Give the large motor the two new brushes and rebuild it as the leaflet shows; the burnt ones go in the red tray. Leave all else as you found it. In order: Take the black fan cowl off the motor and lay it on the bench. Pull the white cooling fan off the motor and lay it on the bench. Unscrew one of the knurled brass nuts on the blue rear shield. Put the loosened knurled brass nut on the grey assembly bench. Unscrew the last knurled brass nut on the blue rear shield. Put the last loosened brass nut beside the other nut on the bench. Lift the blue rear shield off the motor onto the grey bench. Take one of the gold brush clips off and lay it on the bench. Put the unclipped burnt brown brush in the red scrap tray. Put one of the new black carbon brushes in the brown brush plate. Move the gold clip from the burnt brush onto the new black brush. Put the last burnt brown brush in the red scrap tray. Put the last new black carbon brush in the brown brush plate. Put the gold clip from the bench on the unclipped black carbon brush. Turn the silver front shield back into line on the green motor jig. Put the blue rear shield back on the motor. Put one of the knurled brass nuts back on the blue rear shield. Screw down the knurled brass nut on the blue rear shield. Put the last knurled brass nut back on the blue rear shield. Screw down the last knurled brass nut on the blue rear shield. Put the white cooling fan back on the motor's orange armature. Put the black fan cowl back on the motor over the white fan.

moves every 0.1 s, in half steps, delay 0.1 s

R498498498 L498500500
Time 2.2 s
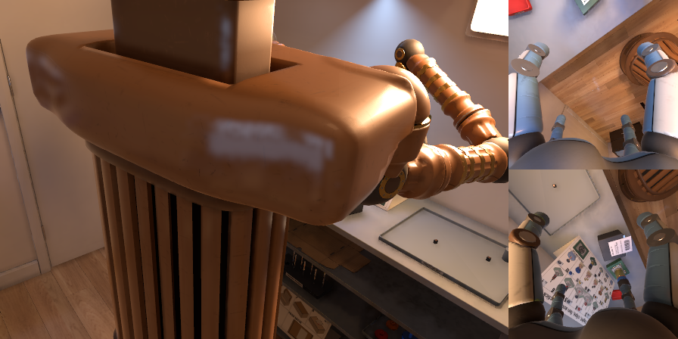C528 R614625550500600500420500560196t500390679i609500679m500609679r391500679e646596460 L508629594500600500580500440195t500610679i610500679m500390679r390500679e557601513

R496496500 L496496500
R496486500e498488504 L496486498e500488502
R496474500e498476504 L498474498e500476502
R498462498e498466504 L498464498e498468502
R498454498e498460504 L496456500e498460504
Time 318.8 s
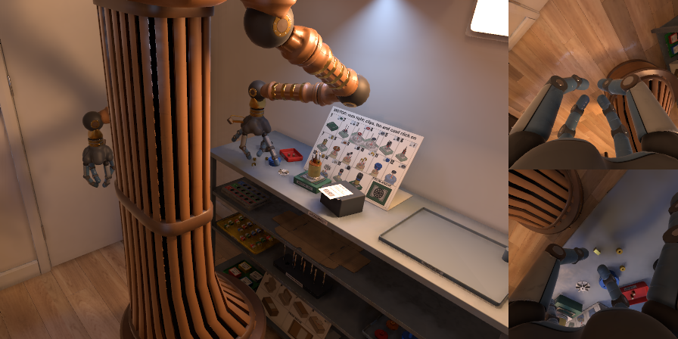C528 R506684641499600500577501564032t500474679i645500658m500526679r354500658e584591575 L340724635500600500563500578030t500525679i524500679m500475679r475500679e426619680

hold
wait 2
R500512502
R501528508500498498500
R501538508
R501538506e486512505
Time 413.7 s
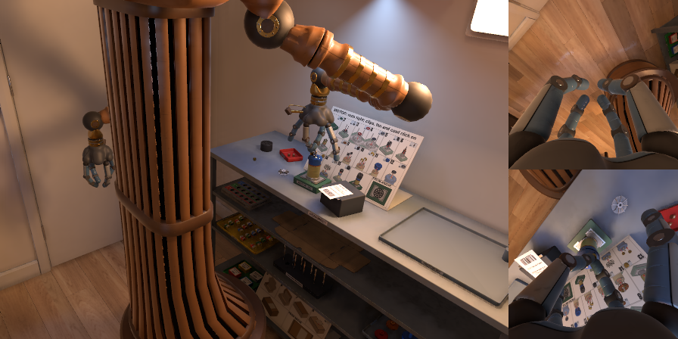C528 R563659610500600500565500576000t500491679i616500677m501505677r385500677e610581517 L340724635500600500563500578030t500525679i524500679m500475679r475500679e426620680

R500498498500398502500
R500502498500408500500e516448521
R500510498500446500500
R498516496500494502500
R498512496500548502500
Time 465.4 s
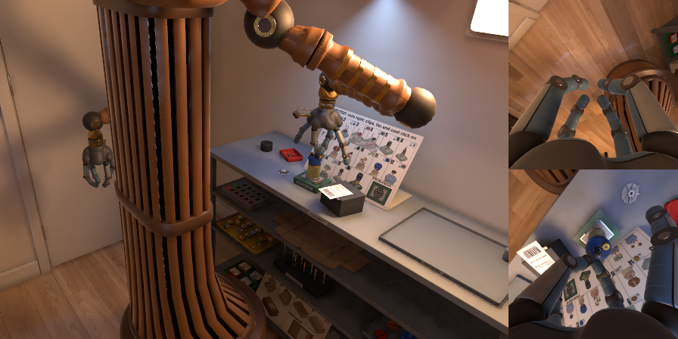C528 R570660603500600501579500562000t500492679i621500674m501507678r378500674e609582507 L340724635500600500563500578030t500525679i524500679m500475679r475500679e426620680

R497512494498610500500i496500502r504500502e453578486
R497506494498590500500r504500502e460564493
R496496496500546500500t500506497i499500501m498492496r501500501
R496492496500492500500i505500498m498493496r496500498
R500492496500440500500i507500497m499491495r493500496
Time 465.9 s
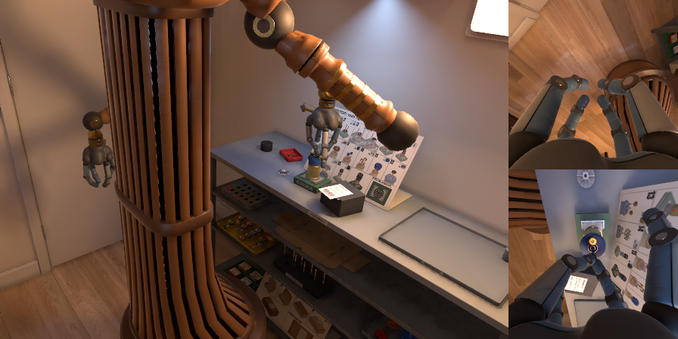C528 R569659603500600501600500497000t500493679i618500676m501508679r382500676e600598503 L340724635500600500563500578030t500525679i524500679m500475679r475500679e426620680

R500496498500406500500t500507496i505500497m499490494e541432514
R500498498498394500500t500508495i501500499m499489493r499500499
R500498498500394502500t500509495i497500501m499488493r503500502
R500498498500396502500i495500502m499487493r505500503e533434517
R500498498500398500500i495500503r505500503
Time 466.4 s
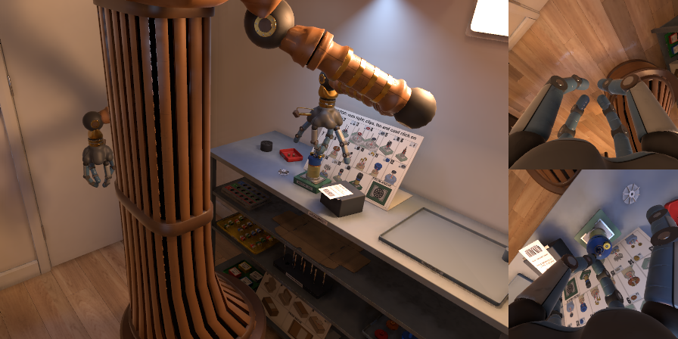C528 R570659603500600500564500577000t500493679i622500674m501508679r379500674e609582507 L340724635500600500563500578030t500525679i524500679m500475679r475500679e426620680

R498498498500398500500i496500502r504500502e526436522
R498502496500412502500i497500502r503500501
R500510496500452502500
R500518498500498500500
R500512498500550500500i499500500
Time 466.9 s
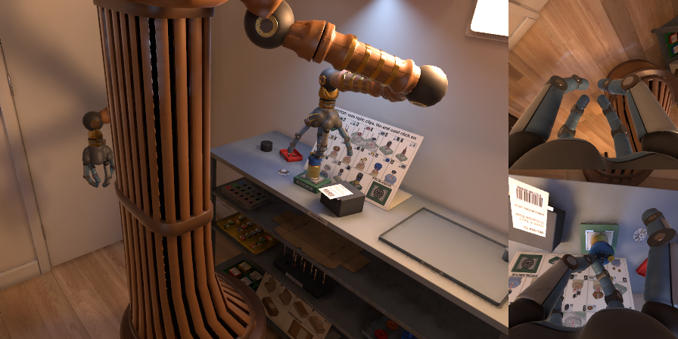C528 R569660603500600500500500600000t500492679i616500677m501506678r384500677e614568511 L340724635500600500563500578030t500525679i524500679m500475679r475500679e426620680

R500512496500588500500e478558480
R500512496500604500500e472568480
R500512496500606500500e468572479
R499512494500608502500e464574481
R499512494498608502500e459576482
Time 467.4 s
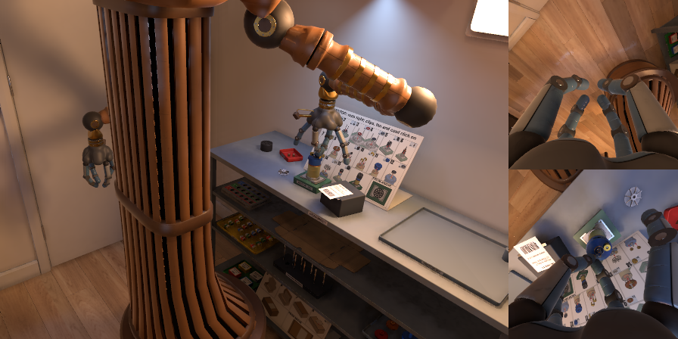C528 R570660603500600501574499568000t500492680i616500677m501506678r384500677e609581507 L340724635500600500563500578030t500525679i524500679m500475679r475500679e426620680

R496512496498608500500e453580486
R496510496498602500500e453574490
R496502496500564500500e470544495
R496492496500516500500
R498492496500460500500
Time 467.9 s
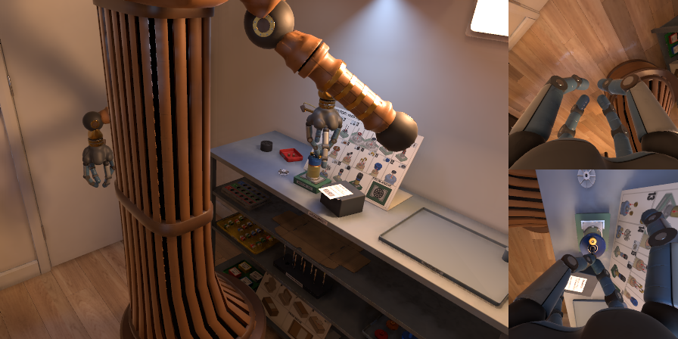C528 R569660603500600501600500496000t500492679i616500677m501507679r384500677e599598503 L340724635500600500563500578030t500525679i524500679m500475679r475500679e426620680

R500494496500416500500e539440511
R500498498500396500500
R500498498500394502500r501500500
R500498498500396502500e535430519
R500498498500398500500
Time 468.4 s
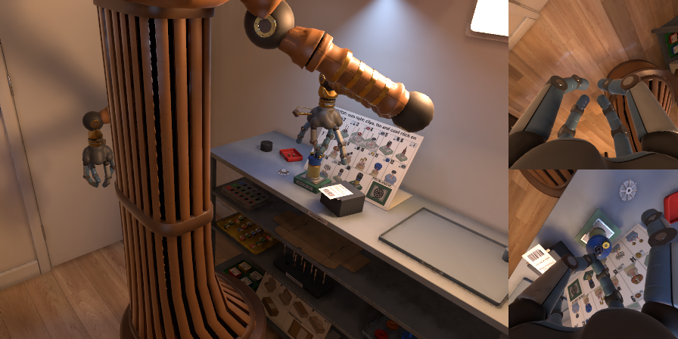C528 R569659603500600500570500571000t500492679i616500677m501507679r385500677e608585506 L340724635500600500563500578030t500525679i524500679m500475679r475500679e426620680

R500498498500398500500
R498500498500402502500e522442522
R498508498500434502500
R500516496
R500514496500532500500
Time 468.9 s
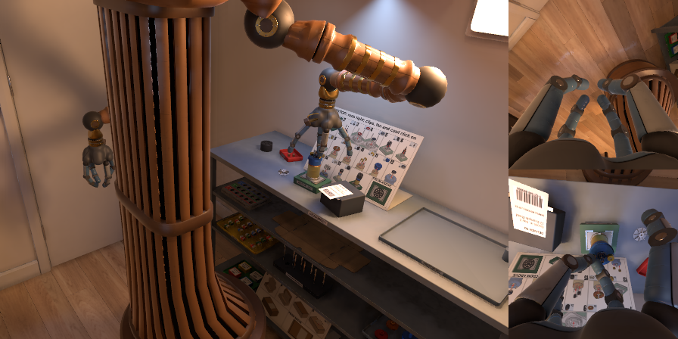C528 R569660603500600500499500600000t500492679i616500677m500506678r385500677e614569511 L340724635500600500563500578030t500525679i524500679m500475679r475500679e426620680

R500512496500578500500r499500500
R500512496500600500500e474566480
R501512494500604500500e469566481
R499512494498606500500e465572481
R499512494498608502500e459578482
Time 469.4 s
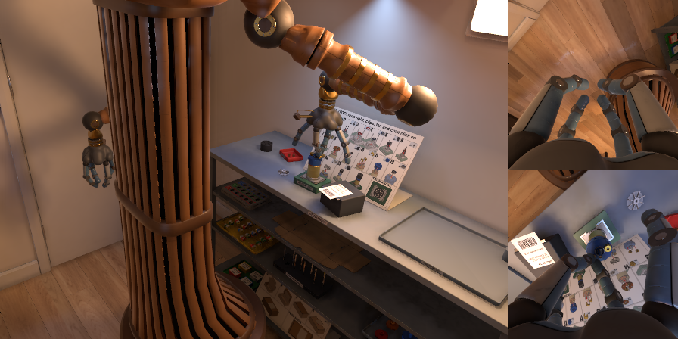C528 R570660603500600501568499573000t500492680i616500677m501506678r384500677e609581507 L340724635500600500563500578030t500525679i524500679m500475679r475500679e426619680

R499512494498610502500e455578484
R496512496500610500500e449578488
R496506496500580500500e460558493
R497494494498536500500
R496492496498510500500m499488493
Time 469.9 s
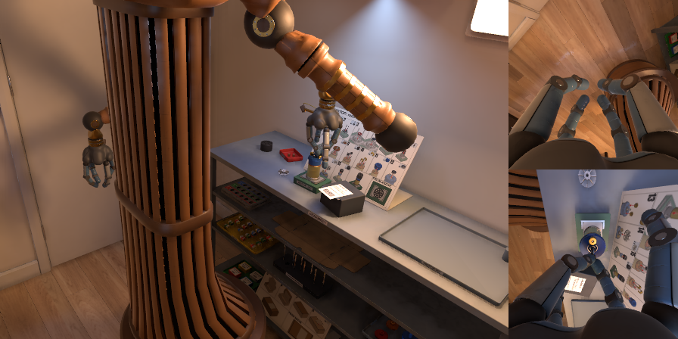C528 R570660603500600501600500497000t500492679i616500677m501507679r384500677e599599503 L340724635500600500563500578030t500525679i524500679m500475679r475500679e426620680

R498494498
hold
hold
R500498498500456500500
R500498498500410500500e541438510
R502498498500394500500
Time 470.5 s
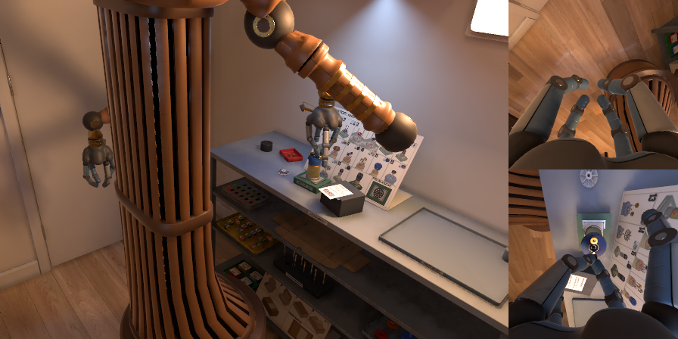C528 R569659603500600500600500508000t500492679i616500677m501507679r384500677e600597504 L340724635500600500563500578030t500525679i524500679m500475679r475500679e426620680

R500500498500394502500e541428514
R498498498500396502500
R498498498500396502500
R500498496500398502500e529434519
R500498496500402502500
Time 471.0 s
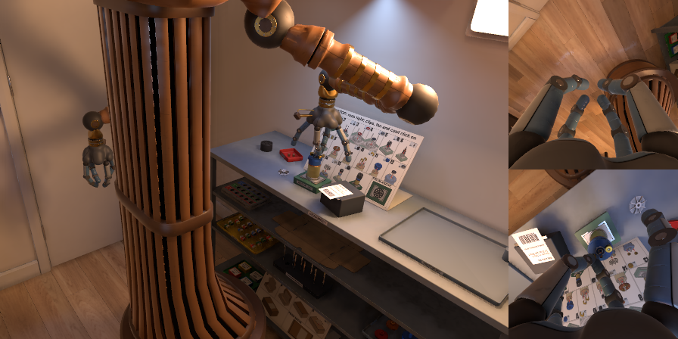C528 R569659603500600500546500589000t500492679i616500677m501507679r384500677e611578508 L340724635500600500563500578030t500525679i524500679m500475679r475500679e426620680

R500508498500434500500
R500518498502478500500
R498514498502532500500
R498512496500578500500e481552484
R501512494500600502500e476560480
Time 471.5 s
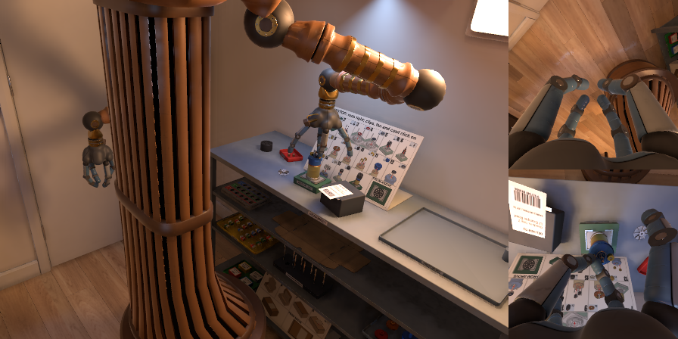C528 R569660603500600501509499600000t500492680i616500677m500506678r384500677e613572510 L340724635500600500563500578030t500525679i524500679m500475679r475500679e426619680

R501512494500604502500
R498512496498606500500
R498512496498608500500
R498512496500608502500e453576484
R497512494500610502500e451574488
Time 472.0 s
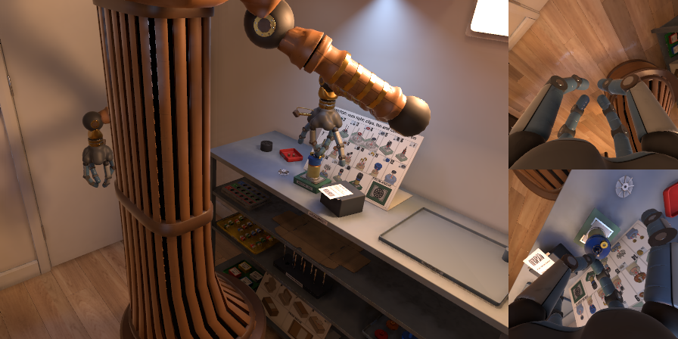C528 R570660603500600501587499550000t500492680i616500677m501506678r384500677e604590505 L340724635500600500563500578030t500525679i524500679m500475679r475500679e426620680

R496504496498582500500
R496494496498536500500
R498492496500480500500
R498492496500430500500
R498496498500402500500e545430514
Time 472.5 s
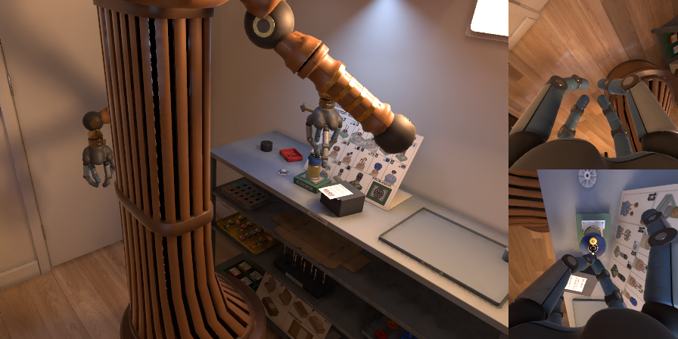C528 R570659603500600500600500504000t500492679i616500677m501507679r384500677e599599503 L340724635500600500563500578030t500525679i524500679m500475679r475500679e426620680

R500498498500394500500
R500498498500394502500
R500498498500396502500e535432517
R500498498500398502500
R500498496500400500500e526436520
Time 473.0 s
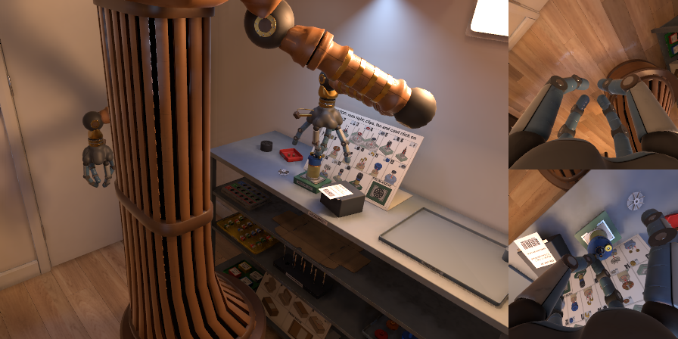C528 R569659603500600500553500585000t500492679i616500677m501507679r384500677e610580507 L340724635500600500563500578030t500525679i524500679m500475679r475500679e426620680

R500504498500420500500
R498514498500460502500
R498516498500508502500
R500512496500560500500
R501512494500594500500e476562480
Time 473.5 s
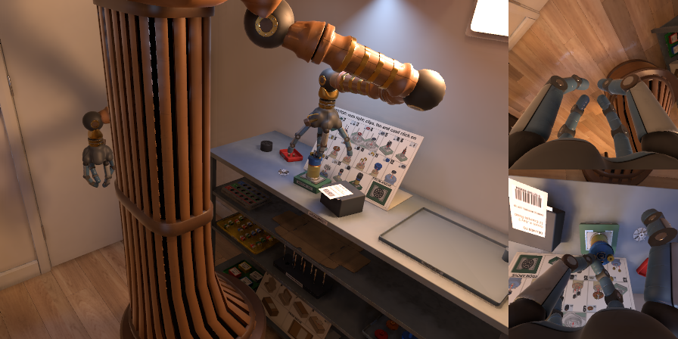C528 R569660603500600500503500600000t500492680i616500677m500506678r384500677e613571510 L340724635500600500563500578030t500525679i524500679m500475679r475500679e426619680

R501512494500604500500e470568479
R499512494500606500500e466570479
R499512494500608500500
R498512496498608502500
R496512496498610502500e449580488
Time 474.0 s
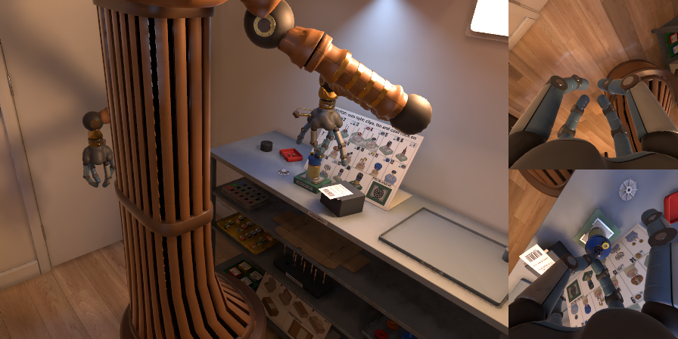C528 R570660603500600501583499556000t500492680i616500677m501506678r384500677e605588505 L340724635500600500563500578030t500525679i524500679m500475679r475500679e426620680

R496508496500596500500e455566492
R496498496500554500500
R496492496498504500500
R498492496498450500500
R500494498500410500500e543436510
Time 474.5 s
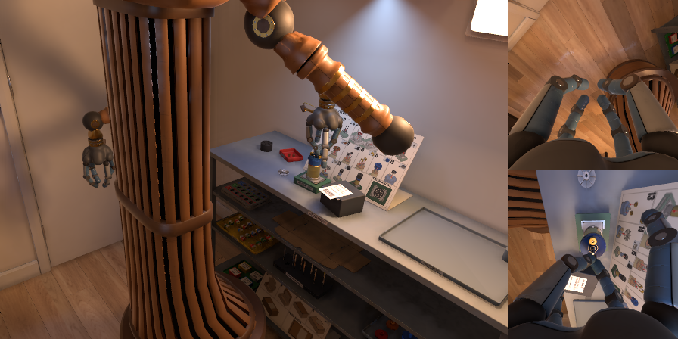C528 R569659603500600500600500499000t500492680i616500677m501507678r384500677e597601503 L340724635500600500563500578030t500525679i524500679m500475679r475500679e426620680

R500498498502396500500
R500498496500394502500e541428516
R500498498500396502500
R500498498500398500500e533434519
R498498498500398500500
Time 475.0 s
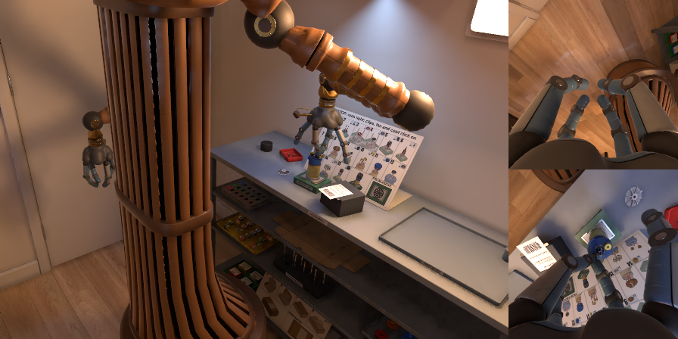C528 R569659603500600500560500580000t500492680i616500677m501507678r384500677e609582507 L340724635500600500563500578030t500525679i524500679m500475679r475500679e426620680

R500500498500406502500e524440520
R500510498500442502500
R500516498500488500500
R498512496500542500500
R501510494500584500500
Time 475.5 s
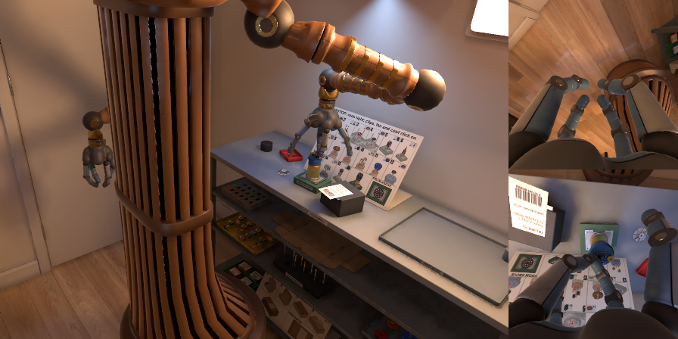C528 R569660603500600500500500600000t500492680i616500677m501506678r384500677e613571511 L340724635500600500563500578030t500525679i524500679m500475679r475500679e426620680

R501512494500604500500e470570477
R498512496500608500500e466572479
R498512496500610500500e460576480
R499512494500610502500e453578484
R499512494498610502500e449580486
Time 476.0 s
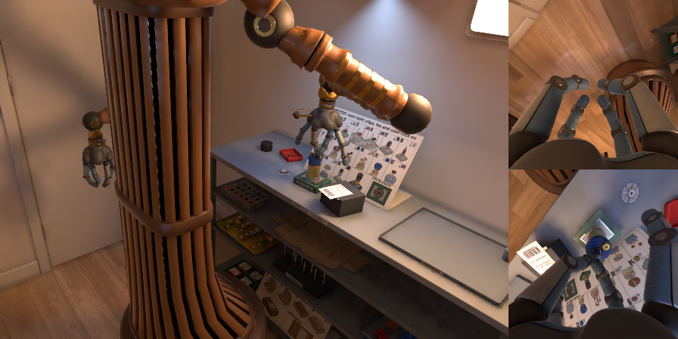C528 R570660603500600501579499561000t500492680i616500677m501506678r384500677e605588505 L340724635500600500563500578030t500525679i524500679m500475679r475500679e426619680

R496510496498604500500e449576492
R496502496500568500500e472540498
R496492496500526500500e502500502
R498490496e510486505
hold
